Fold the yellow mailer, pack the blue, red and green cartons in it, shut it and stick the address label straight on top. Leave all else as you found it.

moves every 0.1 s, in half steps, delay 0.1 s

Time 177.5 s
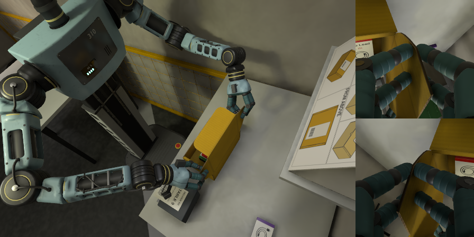C556 R482677301570570515447537576000t519493628i519506628m481506628r481493629e370617284 L525677358505569428588463471002t519508630i519490630m481489630r481506631e467646450

Lt500479487i500532478m500533478r500465474
R497498502498502501500 L497498502500496500500t500475483i500538470m500538470r500461465
R492500509498520501500 L492498506500480500500i500536471m500537471r500461465e482514506
R487500517500540503500 L483498507501462502500i500535472m500536472e465526516
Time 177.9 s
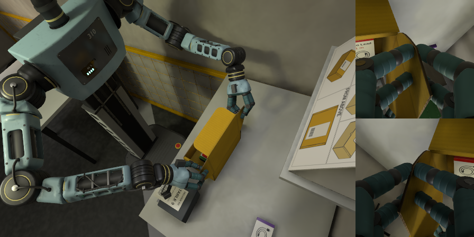C556 R482677301570570515447537577000t519493628i519506628m481506628r481493629e370617284 L525677358506570429589463472000t519506629i519493629m481492629r481504630e467646450

R482500526508558507500 L473496510504444509500m500535473e455532513
R482496530515570511500 L464496512506432518500e454532502
R484496536524578512500 L459496505506424528500e451532481
R490498540531584512500 L457498499502418533500e448532463
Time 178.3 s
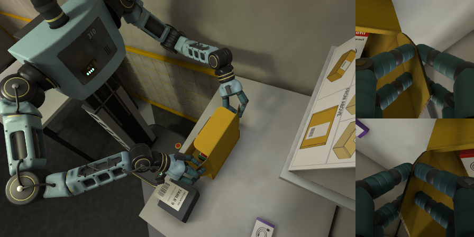C556 R479677305569573496474530592000t519493628i519506628m481506628r481493629e369621285 L521677360524573436595470502000t519506629i519493629m481492629r481504630e460651453

R496498545535588507500 L456496490496414535500e442532448
R501498549536590501500 L454498484490412534500
R508498548532590496500 L457498479487412529500
R512498546525586494500t500520488m500466473 L462498476487416522500t500478486i500535473
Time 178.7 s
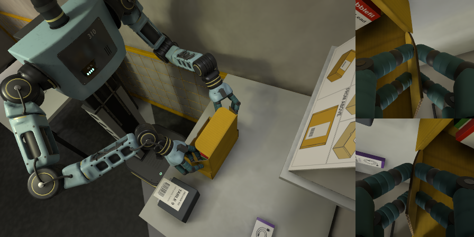C556 R479677311559578477524510596000t519493628i519506628m481506628r481494628e376630291 L514677359538578450586490550000t519506628i519493629m481491629r481504630e451656446

R514498539515574494500e569534556 L469498475489426513500
R512500531506558495500 L475498479492442503500m500536471
R503504525496536491500 L477502489491464494500
R493510520488518484500 L478508501485484483500
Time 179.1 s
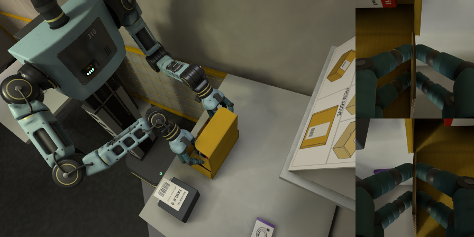C556 R481677316548578461563500578000t519494627i519506628m481506629r481494628e386636300 L510677355550579464558500581000t518505628i519493629m481491630r481503630e441659435

R481518521480504473500 L475516511477496472500
R475524523474500465500 L470524517473500463500
R472530526469498461500 L469530518469502458500e423512574
R473534525468498459500 L470532517468502456500e418506565
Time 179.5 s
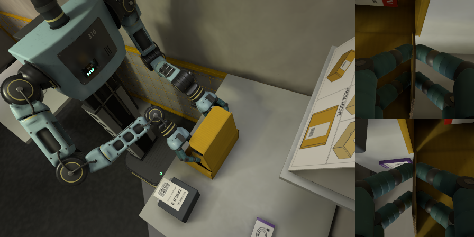C556 R478680319558564449567499575000t519494627i519506628m481506629r481494628e384640303 L507680357564564458554501584000t518505628i519493629m481491630r481503629e433661442

R478536521468498459500 L473534515466502458500
R481536519472498461500t500519489i500467474m500465471 L477532512472502461500
R486528515479498471500 L482526509478502469500t500480488i500536472m500537471
R489520513486498481500 L485518503485502479500
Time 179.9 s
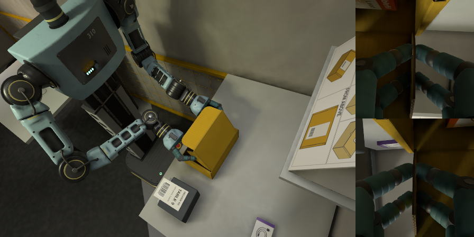C556 R475685322570538440566496575000t518494627i519506628m481506629r481494628e380645306 L504685360576539448555504584000t518505628i519493629m481491630r481503629e419662451

L490510500
hold
R499502506498498501500
hold
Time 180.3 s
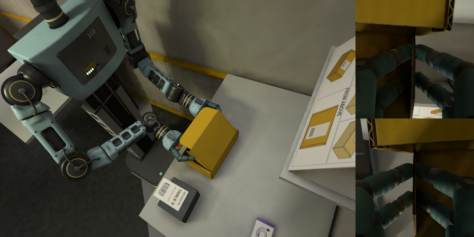C556 R474686322573531439566495575000t518494627i519506628m481506629r481494628e379647308 L503686360578531446555505583000t518505628i519493629m481491630r481503630e413661450

hold
Lt500489494i500520488m500521488r500478486
Lt500501500i500501500m500499500r500499500
L496500498t500502500i500498500m500498500r500502500
Rt500518490i500467473 Lt500504500i500496500m500496500r500504500
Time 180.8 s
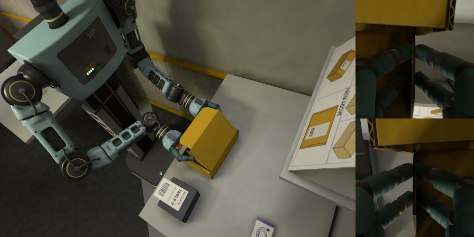C556 R474686322573531439565496576000t518494627i519506628m481506629r481494628e379647308 L503686360578531446555505583000t518507628i519491630m481490630r481506630e412661450

R500502503 Lt500510501i500490500m500490500r500513499
Lt500514502i500489501m500491501r500515500
Lt500514502m500493501r500514500
Lt500510502r500506501
